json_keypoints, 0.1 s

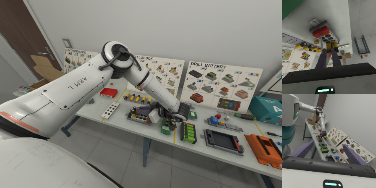R 309 -356 339, 44 87 -21, 89 -38 26, 128. L 479 215 75, 18 80 -57, -98 22 0, 20. Base. Head 27 40. Camera 146 39 516, 68 35 -64, 46 -89 0
{"right": {"points": [256.6, -460.9, 364.3, 243.5, -327.8, 319.6, 374.8, -384.2, 358.2]}, "left": {"points": [457.2, 119.2, 143.2, 459.7, 219.6, 74.6, 498.5, 210.7, 74.7]}, "base": [0.0, 0.0, 0.000], "head": [0.473, 0.696]}

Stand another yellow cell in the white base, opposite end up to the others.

{"right": {"points": [256.7, -460.9, 364.4, 243.5, -327.8, 319.6, 374.8, -384.2, 358.3]}, "left": {"points": [457.4, 119.4, 143.6, 452.2, 221.2, 74.7, 505.7, 209.1, 74.6]}, "head": [0.471, 0.697]}
